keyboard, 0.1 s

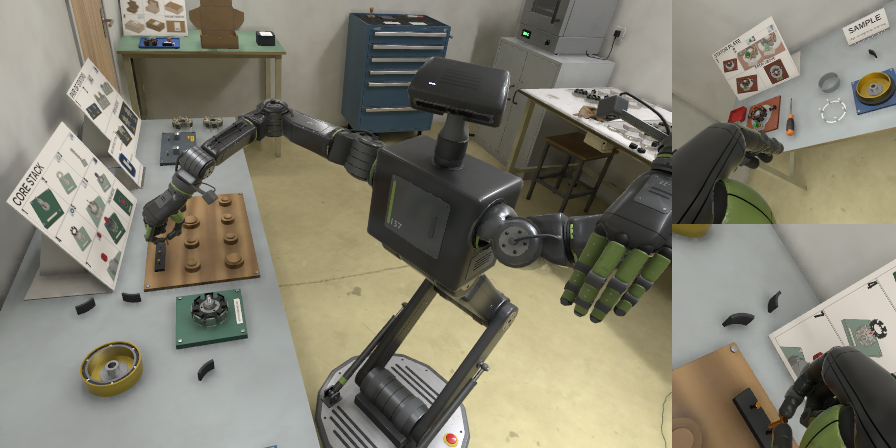R -380 707 918, -8 99 10, -78 0 -63, 0, tips 17 35 106, 19 54 108, 7 43 70, -10 41 62, -22 40 56. L 337 336 411, 0 100 0, 76 0 65, 96, tips 15 12 123, 21 -106 124, 4 -106 125, -13 -107 122, -28 -104 102. Base. Camera 774, 4 56 83, 100 -7 0

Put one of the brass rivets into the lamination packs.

R> d16 s23 k1 q10
